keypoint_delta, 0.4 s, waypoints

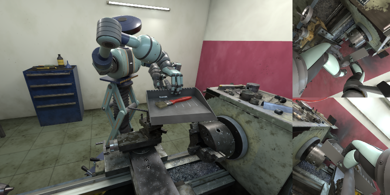R 157 226 618, 11 93 -36, 33 -37 -87, 0, tips 17 41 123, 21 55 125, 6 50 125, -13 46 122. L 109 206 722, 18 -34 -92, -5 -94 34, 36, tips 15 -21 124, 24 -72 125, 6 -72 125, -10 -41 65. Camera 578, 1 39 92, 100 -3 0

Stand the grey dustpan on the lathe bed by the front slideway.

R500499502499499498499498498t502539476i498475486m499487492r502493496 L491498552501504499501495502t500500500i500500500m500500500r500500500
